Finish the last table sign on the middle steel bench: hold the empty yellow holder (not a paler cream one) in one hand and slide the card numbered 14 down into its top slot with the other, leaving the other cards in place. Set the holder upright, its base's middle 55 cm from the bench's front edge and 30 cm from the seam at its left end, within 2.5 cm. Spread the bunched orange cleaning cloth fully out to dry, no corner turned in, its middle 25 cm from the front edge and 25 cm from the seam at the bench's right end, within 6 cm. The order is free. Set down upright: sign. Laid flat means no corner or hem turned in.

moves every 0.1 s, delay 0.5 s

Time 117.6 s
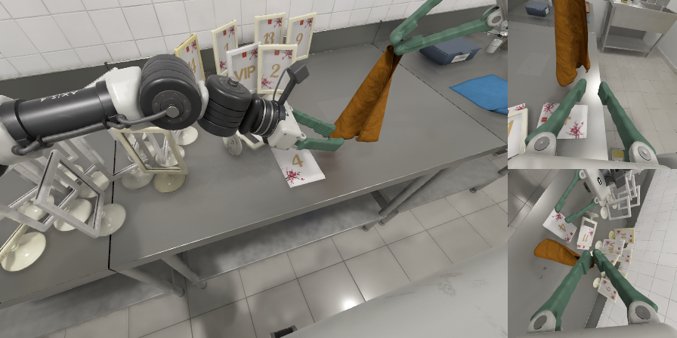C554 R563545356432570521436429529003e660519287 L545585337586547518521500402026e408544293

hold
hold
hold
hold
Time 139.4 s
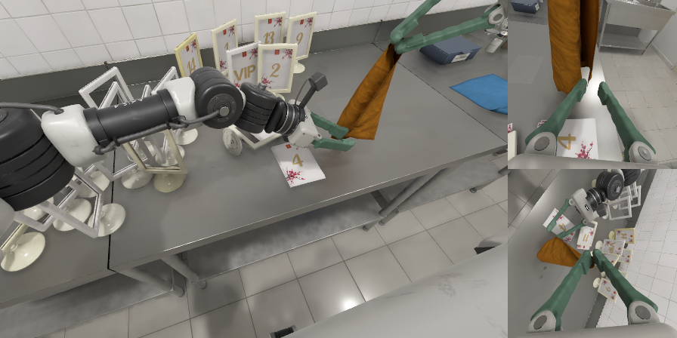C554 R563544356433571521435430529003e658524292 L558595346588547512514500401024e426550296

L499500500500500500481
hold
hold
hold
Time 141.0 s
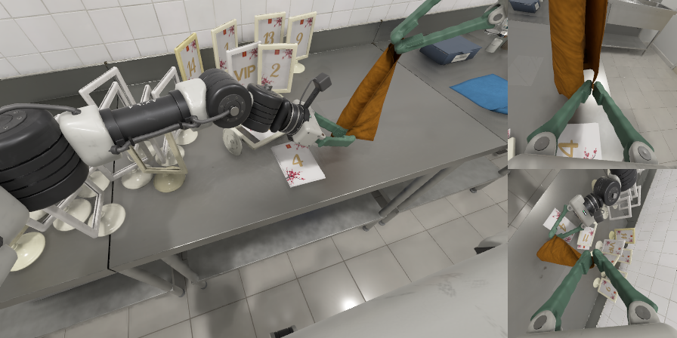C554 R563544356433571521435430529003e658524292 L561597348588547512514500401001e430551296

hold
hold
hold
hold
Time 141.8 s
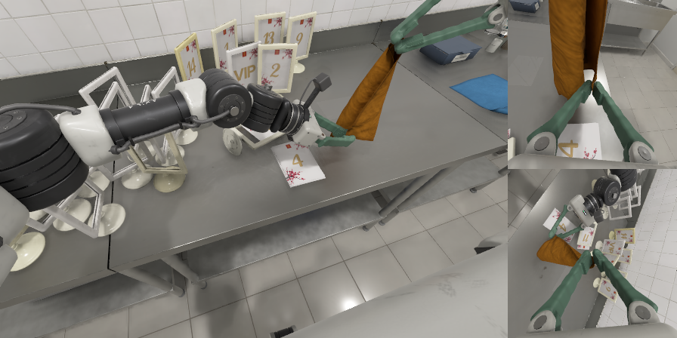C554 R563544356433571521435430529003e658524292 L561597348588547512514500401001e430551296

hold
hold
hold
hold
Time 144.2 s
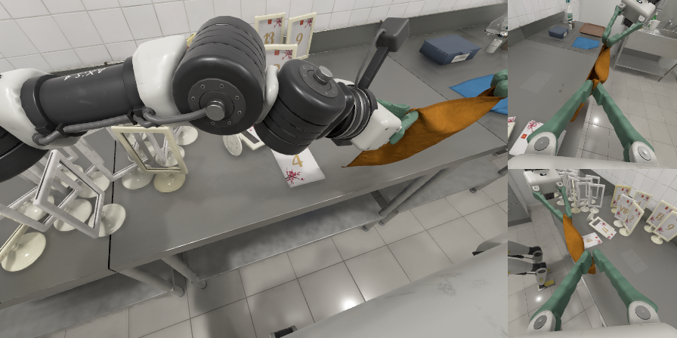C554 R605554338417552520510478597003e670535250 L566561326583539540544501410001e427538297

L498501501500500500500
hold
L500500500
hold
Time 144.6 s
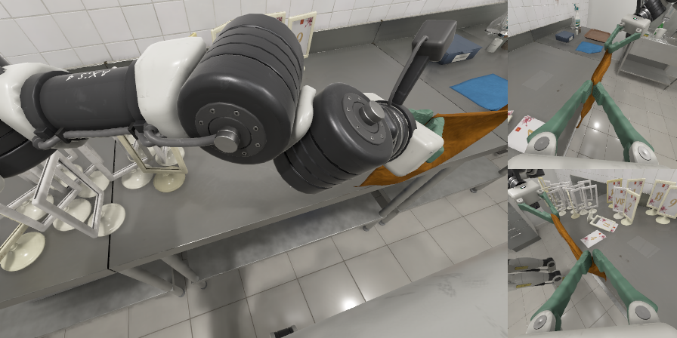C554 R616556334414547521523499597003e670532244 L569556317579536549552500415001e432535298

hold
hold
hold
hold
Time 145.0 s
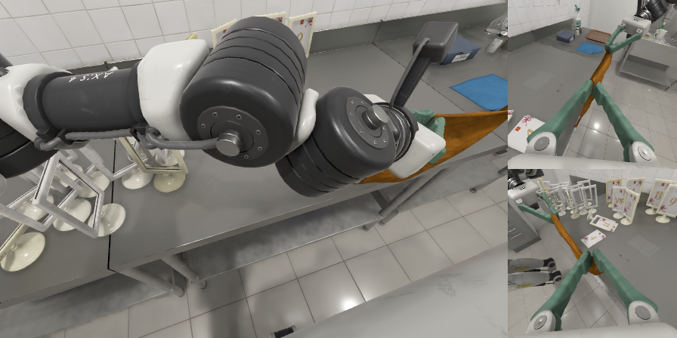C554 R616556334414547521524500597003e670532244 L569556317579536550553500415001e433535298

L499500500
hold
hold
hold
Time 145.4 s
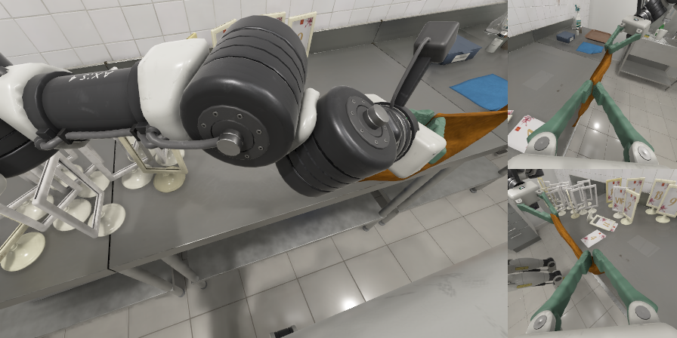C554 R616556334414547521524500597003e670532244 L569556317579536550553500415001e433535298

hold
hold
hold
hold
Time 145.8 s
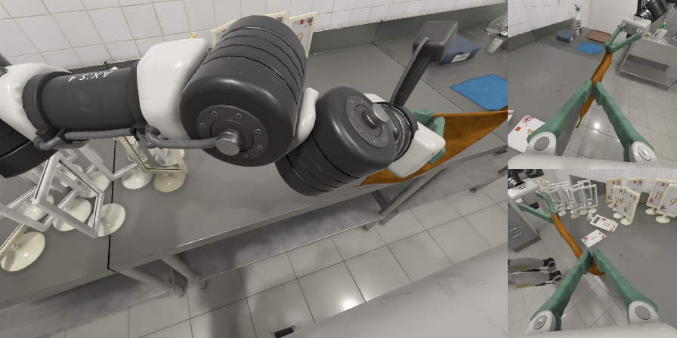C554 R616556334414547521524500597003e670532244 L569556317579536550553500415001e433535298

hold
hold
hold
hold
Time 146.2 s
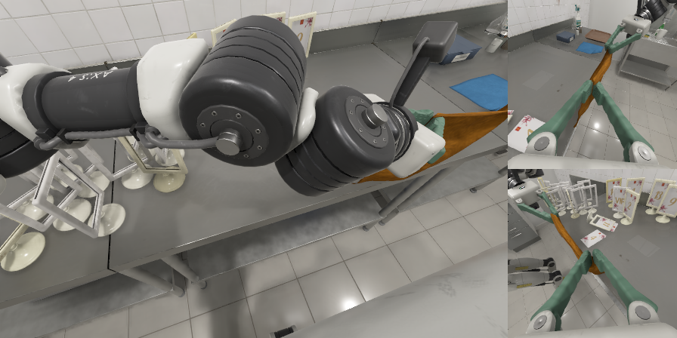C554 R616556334414547521524500597003e670532244 L569556317579536550553500415001e433535298

hold
hold
hold
hold
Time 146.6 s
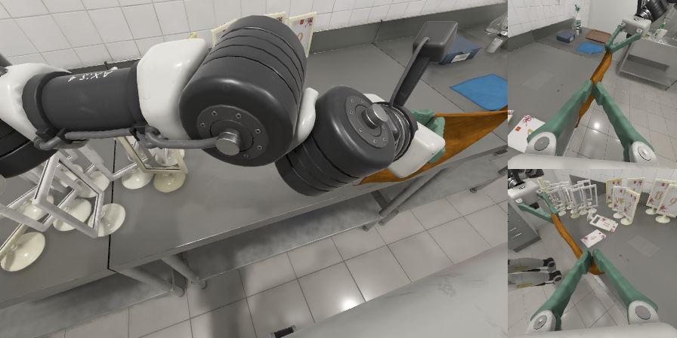C554 R616556334414547521524500597003e670532244 L569556317579536550553500415001e433535298

hold
hold
hold
hold
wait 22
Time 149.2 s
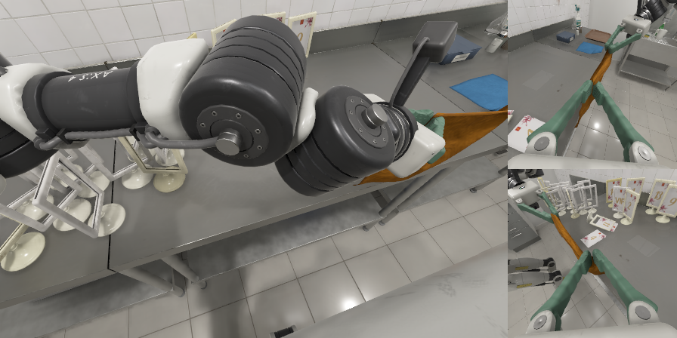C554 R616556334414547521524500597003e670532244 L569556317579536550553500415001e433535298

hold
hold
hold
hold
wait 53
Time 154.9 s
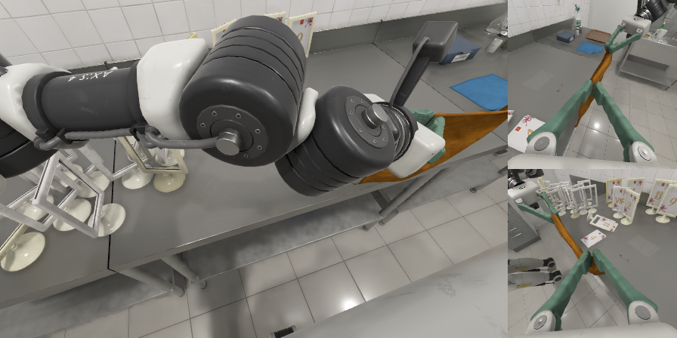C554 R616556334414547521524500597003e670532244 L569556317579536550553500415001e433535298

hold
hold
hold
hold
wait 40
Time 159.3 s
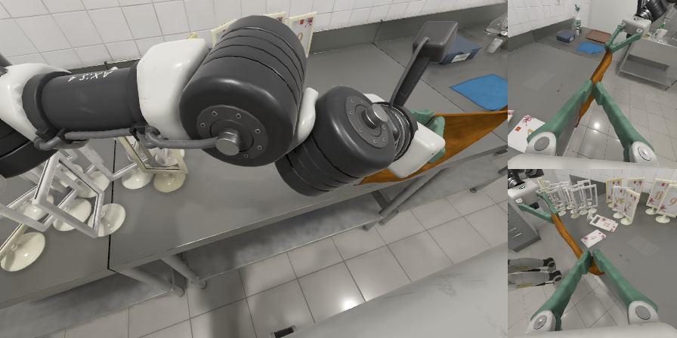C554 R616556334414547521524500597003e670532244 L569556317579536550553500415001e433535298

hold
hold
hold
hold
hold
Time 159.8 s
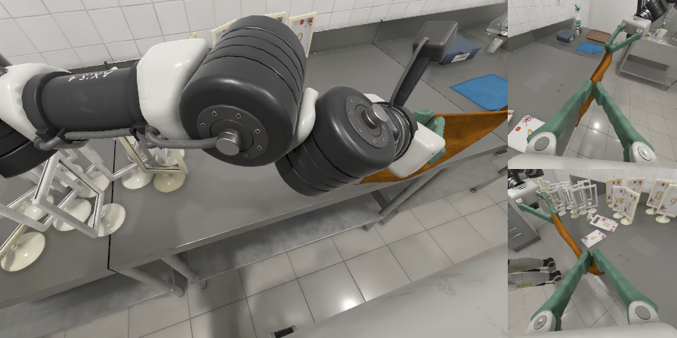C554 R616556334414547521524500597003e670532244 L569556317579536550553500415001e433535298

hold
hold
hold
hold
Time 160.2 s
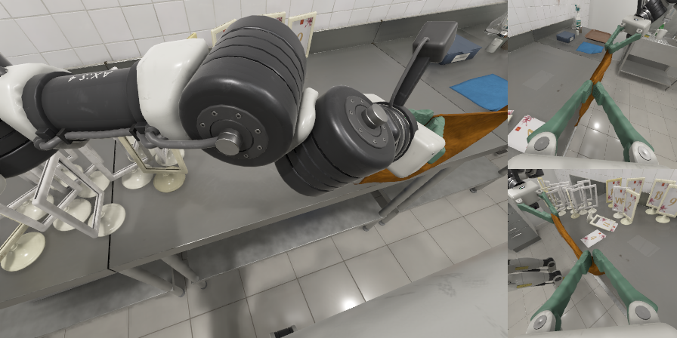C554 R616556334414547521524500597003e670532244 L569556317579536550553500415001e433535298

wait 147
Le501511499
Le502519499
Le504521498
R501500498 L500501498e504518498
R505502488500500499500 L504502488500501500500e506510499
R508506478500500498500e499494478 L507505478500502501500e510504500
R509507474500500498500e498490473 L508506474
R509509475499500498500e498490475 L507509475499501501500
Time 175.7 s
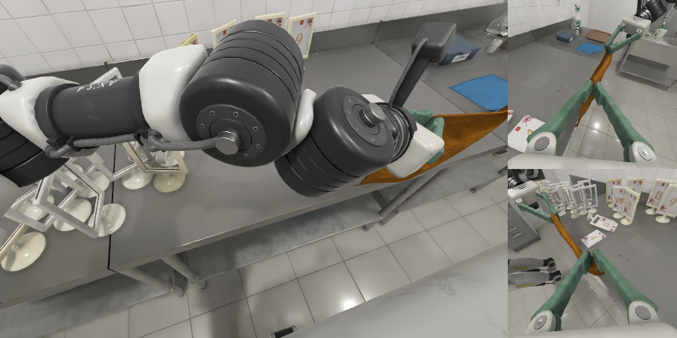C554 R616557334414547521524500597003e670532244 L569556317579536550553500415001e433539298

R508517481499501497500 L506517480498501501500
R507527487499501495500 L505527487498500502500e510519496
R505533494498501494500 L503533493499500503500e506524495
R503537500498502494500 L500536499498499504500
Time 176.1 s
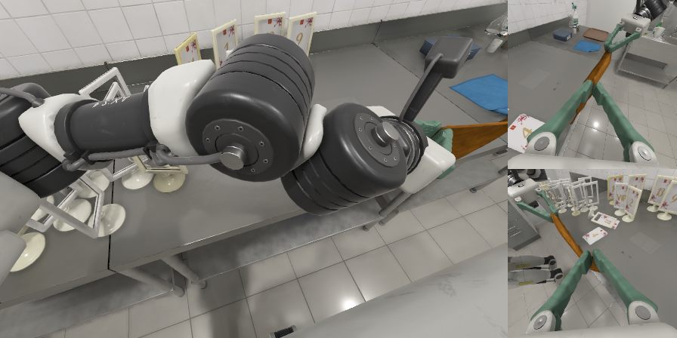C554 R618558328415549521524500597003e670532239 L571558311580537548552500414001e436544297

R501537505498503494500e500512500 L498536506498498503500e497524494
R500536511499503494500 L498536511498498503500e495525494
R498534520499504494500 L496534520498497503500e493519495
R497530528498505494500e503511519 L494531528498496503500
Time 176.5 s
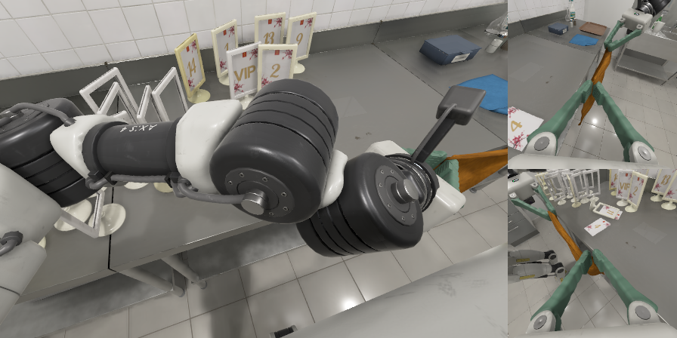C554 R621567320418553522526500597003e669530230 L574566304579539547551500414001e441548296

R495524536498506494500 L492525535498496502500
R494519540498506495500e502512531 L491520540498496502500
R494517541499506496500e501513531 L490516542499495502500e494499500
R495516541499506496500 L491516542499495502500
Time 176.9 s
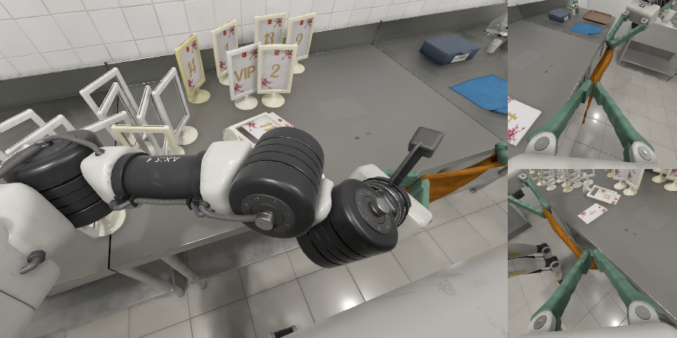C554 R621583324423560523529500596003e669534231 L573582307576545548553500415001e441559294

R494515541499507496500 L491515542499495501500
R494518540499507496500 L490518542499495501500
R494517540500507496500 L490517542499495501500
R494517540499507496500 L490517541500495501500
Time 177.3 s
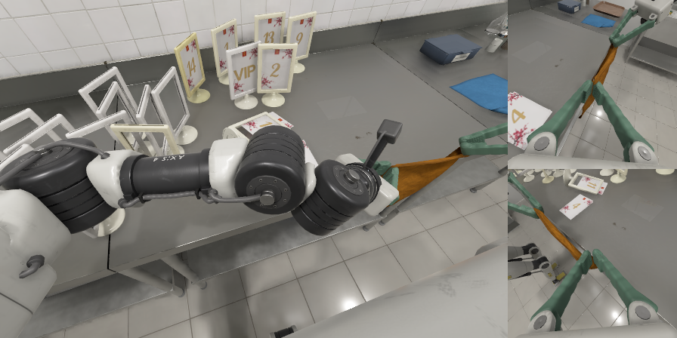C554 R619592339430566527537501593003e670537241 L571591322571549551558499419001e438561293

R494517538499508497500 L490516539500495501500
R494517535499508497500 L491516537500496500500
R494517533499508497500 L491516535501496500500e503509497
R493517533499508497500 L490516534501495500500e506515495
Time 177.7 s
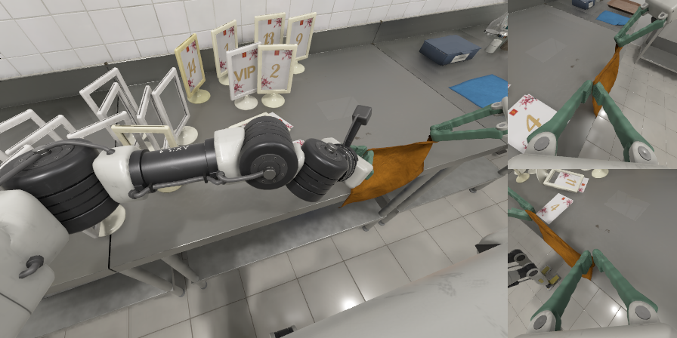C554 R616600357436570532545501589003e670540256 L567599339566551555564499423001e438562293

R493518532499508497500 L490517534501495499500e506514495
R493519531499509497500 L490517534502496498500e506510496
R494519531499509497500 L490517534502496499500
R493518532499509498500 L490516534502496499500
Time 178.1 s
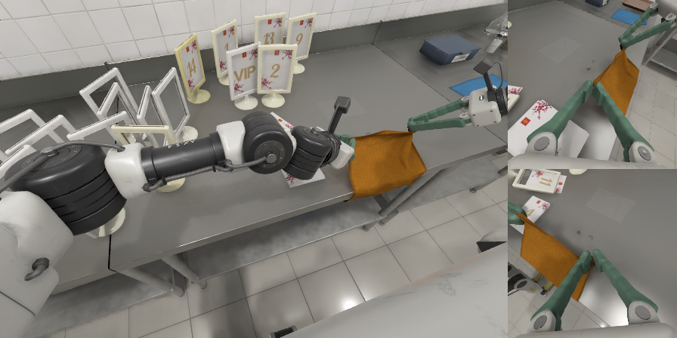C554 R613608373443573536554501584003e667537269 L564607355562552558568500427001e439562293

R493519532499509498500 L491516534502495499500e515511494
R494518528499508497500 L491515531501495499500e516513492
R497510516 L494510518e510507495
R500502505
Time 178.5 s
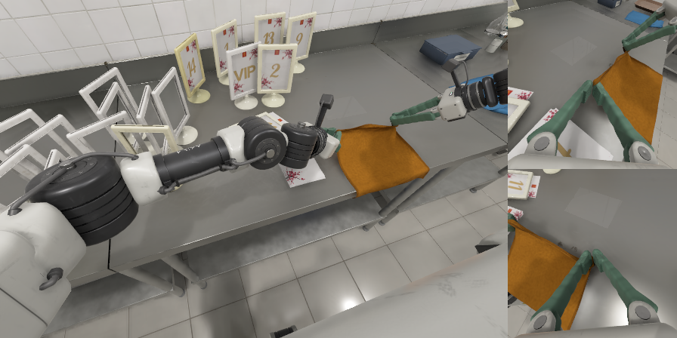C554 R610616387450576541564501577003e664534282 L560614369559551563573500431001e442567291

L498499501
R501502499500500500500
hold
hold
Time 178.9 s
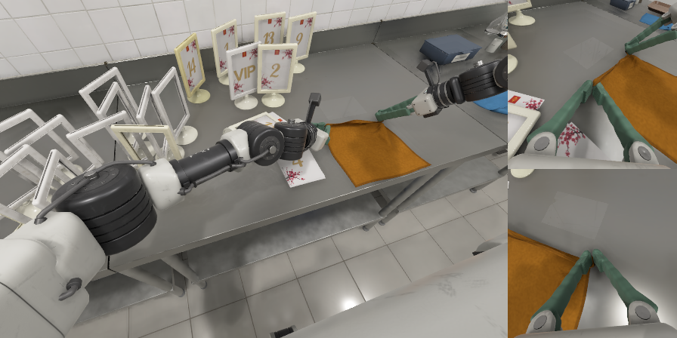C554 R607623400458579545572500569003e657532295 L557620382556549566576500436001e449571289

hold
hold
hold
hold
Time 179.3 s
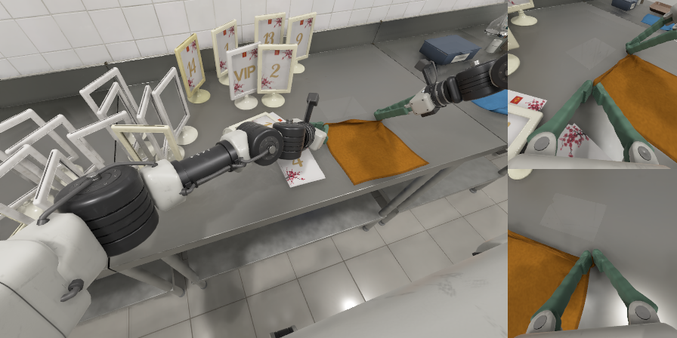C554 R607623400458579545573500569003e656532297 L557621383556549567577500436001e449571289

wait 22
R503501503500500500523 L500500502500500500533
R506499507500500500530 L498498503e499503499
R508489508 L494485496
R506477507500497498540 L489472486500500500527
R501473501501485491529 L489462481
R497477494501472483529 L490459481500501500504
R495484490501464478500 L494456483499502500500
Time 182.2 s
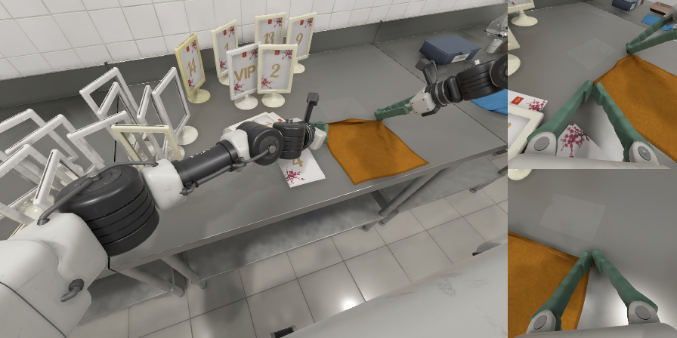C554 R608623401458579545573500568004e656532297 L556620384556549567577500436004e450571289

R494487489502460476518 L496454484498502501504
R494488487502459475500 L498453484498502501500
R494489486502459474518 L498451483499503501504
R494495486504460472500 L497451483499503501500
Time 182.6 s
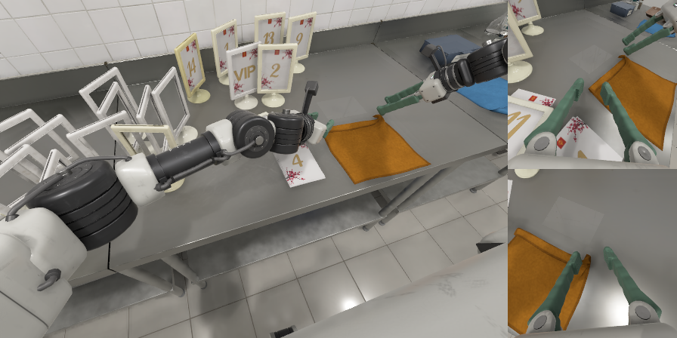C554 R609614403459582540561493579052e655529299 L552608377556549567577500436038e441570290

R494503486507462470513e485483511 L496452483498502502504
R495508486509463469500e489487507 L491456480498502502500
R495510486510462469511e491491506 L485459477499502501503
R493509487511462469500 L475468475
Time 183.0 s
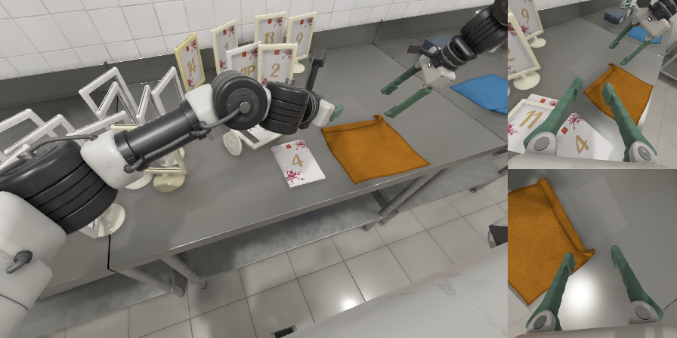C554 R607608397472594522502478597079e646519309 L550587370557550565575500434045e435563293

R492508488510466471500 L467475474499501500503
R495505493506479482500 L462481473
R498502498502493494500 L460484473499500501503e463479498
R501501500 L461485473e454463496
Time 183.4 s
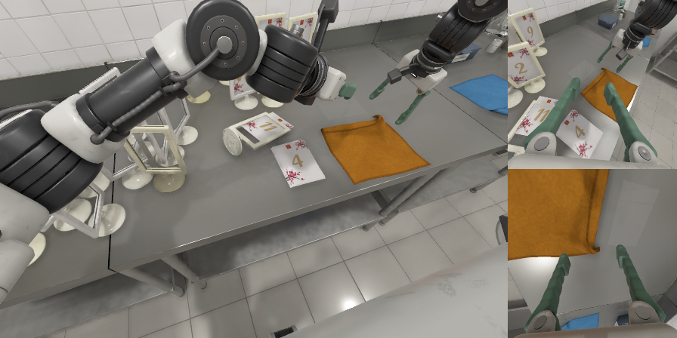C554 R605609392499597524447480582097e640511314 L548570363558552562573500431051e433553296

L464487474e453455492
L477492483e470469493
R499500500500500500500 L491498493e489488497
L500502500
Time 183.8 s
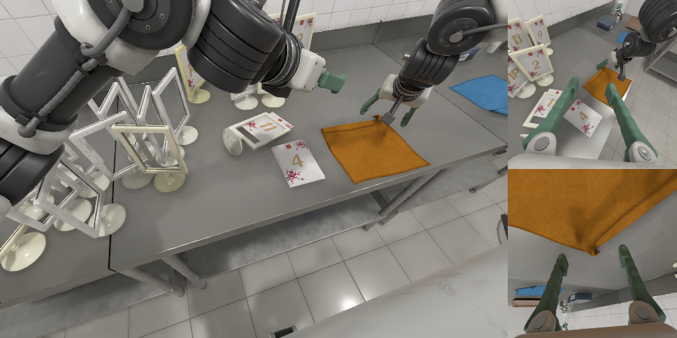C554 R602613388521588542411500545106e636508316 L532557351559552561572500431059e423548296

R501501501
hold
hold
L499500499
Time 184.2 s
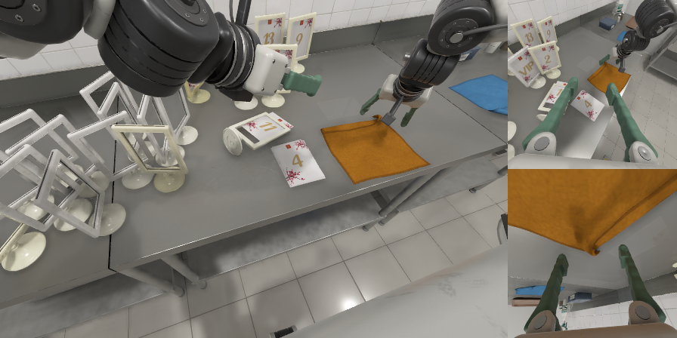C554 R603612388521588542411500545106e636508317 L520552342559552562572501431060e406534293

hold
hold
R500500499
hold
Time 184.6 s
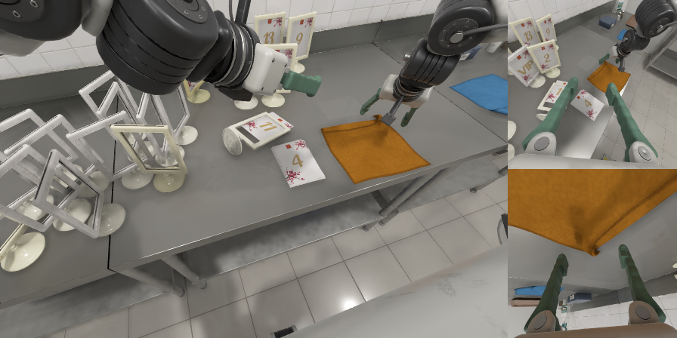C554 R602613387521588542411500545106e636508316 L520552342559553561572500431060e405533293

hold
R507501490497511509490 L514517499500500500496
R513501480494523518479 L529534498500499500492
R516502477494527522500 L537541497
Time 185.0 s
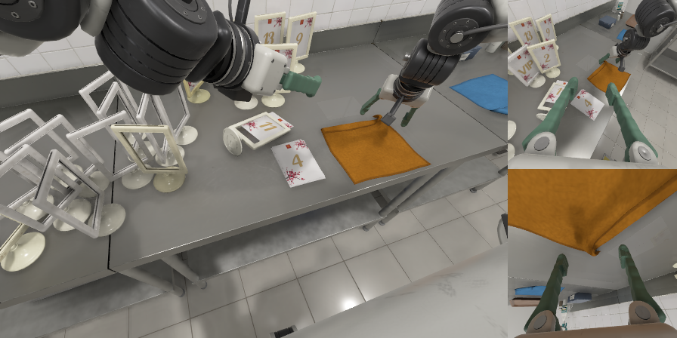C554 R602613387521588542411500545106e636508316 L520552342559553561572500431060e405533293

R516502476493527522478 L535540497500499500495
R515501476493527523500 L532540496
R513500477493527522487 L532540497500500500496
R514501477493526522500 L533540497
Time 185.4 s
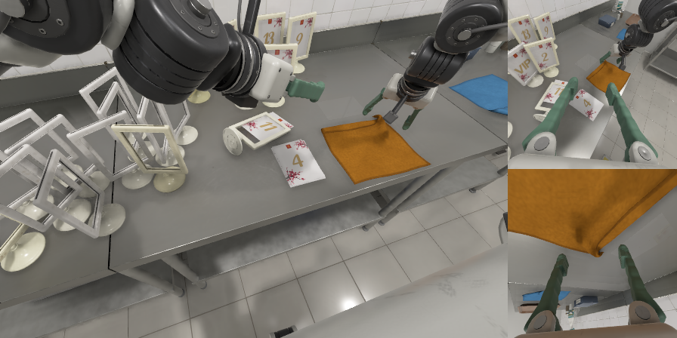C554 R605613384518591537417494555102e639509314 L524557342559553561572500431057e407535293

R515502477493526522486 L533540497500499499496
R515502477493527522500 L533540497
R514500477493527521486 L533539497501499500496
R514500477493526521500e512540461 L532539497
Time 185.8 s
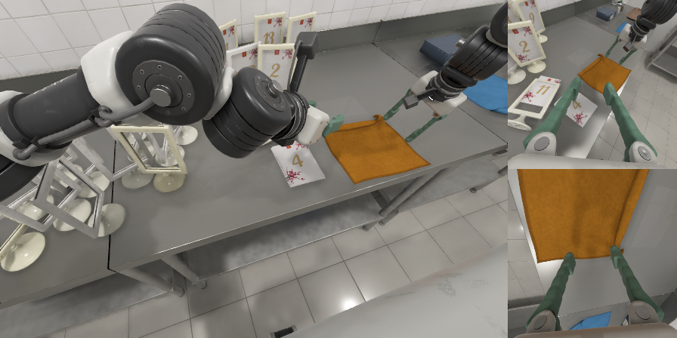C554 R610613375501597525446479582074e652517301 L537572341558553562573500432048e419547295

R514501478493526522487e509534459 L533539497500500499496
R515501478492527522500e508524457 L533540497500500499500e527523491
R514501480493525520500e506517458 L530538497e527529488
R509499488496515512500e503508474 L518522498e517519491
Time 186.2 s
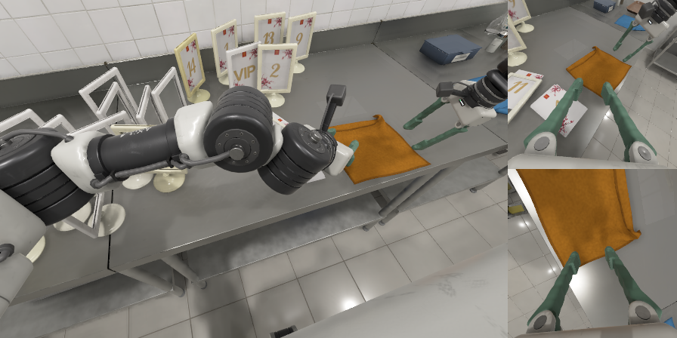C554 R617613364474594520497478598050e663532284 L553592339557553562574500433037e430558294

R503499496499505504500 L506507499
hold
R499500501 L499500501500500500500
hold
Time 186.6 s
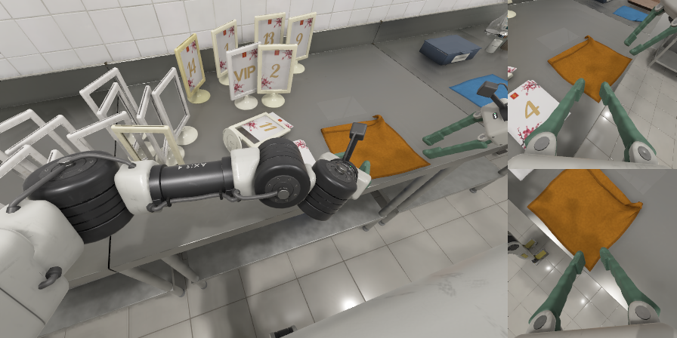C554 R623614354454585525540495591032e667548265 L567610338557553563574500433032e442566291

hold
hold
hold
R499501501 L500500500
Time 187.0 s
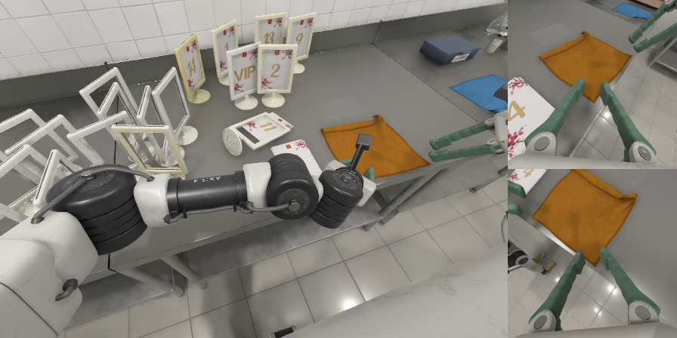C554 R625614352450582528549500587032e668550258 L571613338557553563574500433032e446571289

R499501501
hold
hold
R495508503 L503508504e503508496
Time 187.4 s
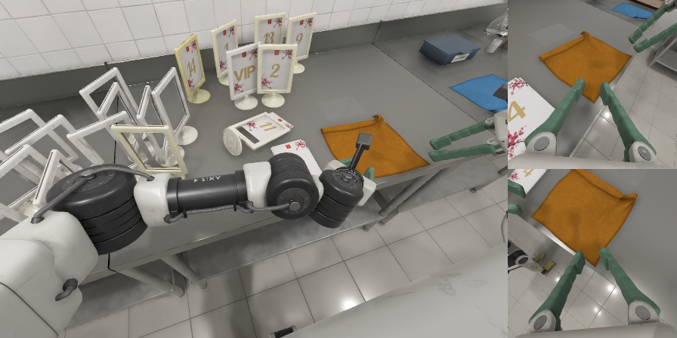C554 R625613352450582528548500588032e668550258 L571613338557553563574500433032e446571289

R491517505 L507517509e507514492
R490521505 L509520511e510512493
R491520504 L508519511e509511493
R494515503 L505515506e506512493
R498509501 L502510502e502510494
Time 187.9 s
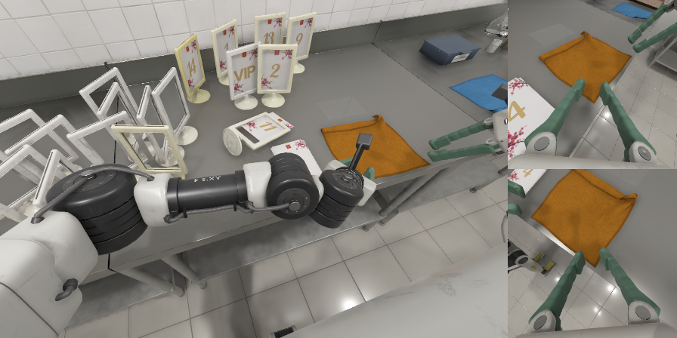C554 R625614353450582528548500588032e668550259 L571613338557553563574500433032e446571289

R500504500
R500504499500500500490 L499504500500500500490
R499504499 L501505501
R497504499499500500490 L502505501500500501490
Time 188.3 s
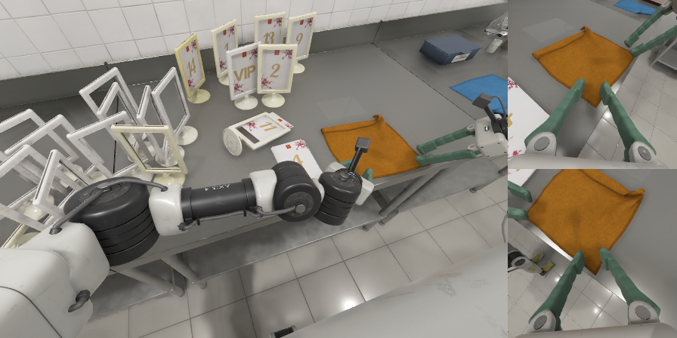C554 R621621354450582527548500588032e668549261 L573620342557553563574500433032e450576286

R496504499500500500490 L502504502499500501490
R496504499500500500490 L502504502499500501490
R496503499500500500492 L503504502500500500493
R496503499500500500494 L503504502500500500495
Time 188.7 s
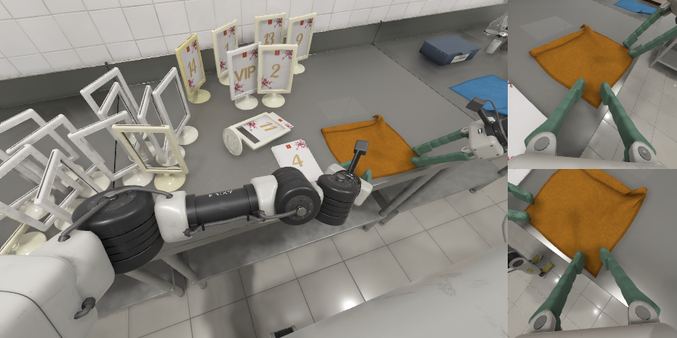C554 R620623355450582528548500588032e668550262 L575622343557552563574500433032e451579285

hold
hold
hold
hold
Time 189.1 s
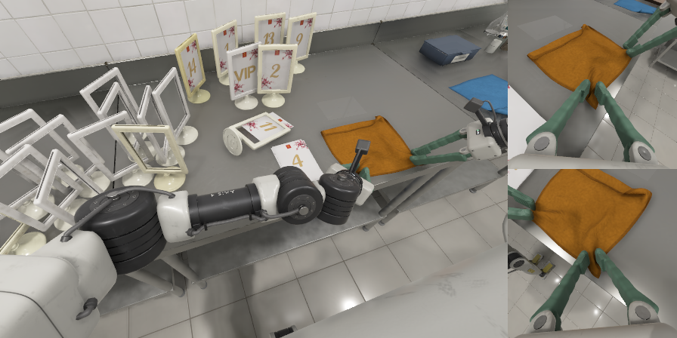C554 R618624355450582528548500588012e668550261 L576623343557553563574500433010e452578285

hold
R498489502 L497489504
R495475506 L495476508
R492466512 L493466513
R490464516501500501500 L490464516501500499500
R487462523501500503500 L487462522503500498500
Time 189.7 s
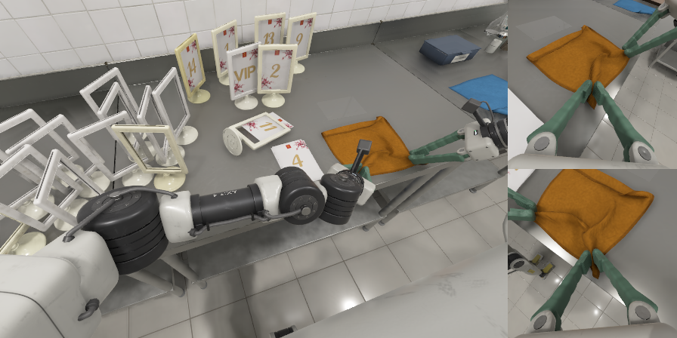C554 R617624355450582528548500588003e668550261 L577623343557553563574500433003e453578285

R486461528501500504500 L486462528503500497500
R484460531502500504500 L486460531503500497500
R484461530503500504500 L484460531503500497500
R484461529503500504500 L484460530504500497500
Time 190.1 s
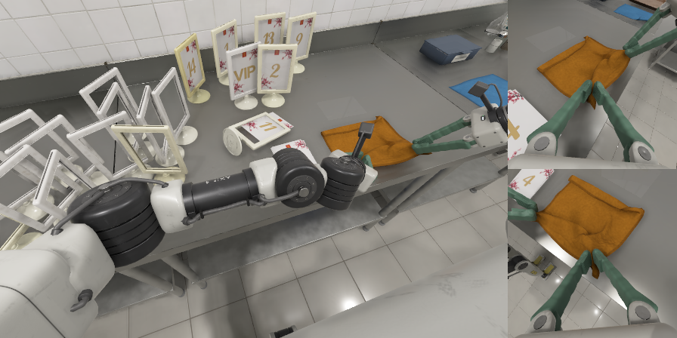C554 R615613358450582528548499588004e667548264 L574612347557553563574500433003e451575286

R484460530502500504500 L485460530504500497500e491485506
R484461531502500504500 L485460530504499497500
R485461530503500504500 L485461530503499497500
R486462528503500504500 L486462529503500497500
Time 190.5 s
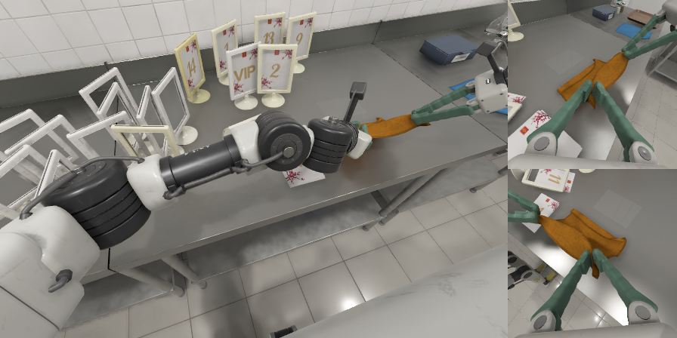C554 R609598368446579530548500588004e666541273 L569597357559548565574500433003e446568290

R487465526502500504500 L487464526503500497500
R489470523502500503500 L489470522503500497500
R491475519501500502500e491488515 L492475518
R492477517501501502500 L493476517502500499500
